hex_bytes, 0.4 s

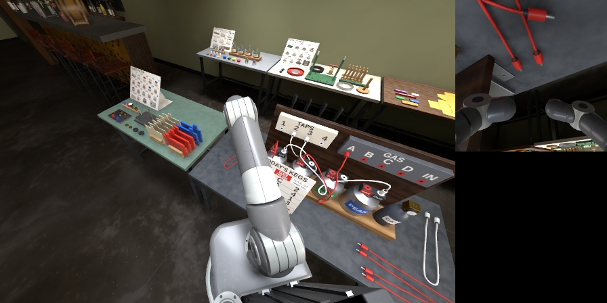R 179 757 808, 51 83 24, -34 -6 94, 31, tips 0 -28 157, 30 124 157, 0 26 160, -30 123 159. Base. Camera 1668, 0 77 64, 100 0 0

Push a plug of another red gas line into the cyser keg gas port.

90E8C7BFF8657EB7FBCC6800800800800800800800800800800800800800800800
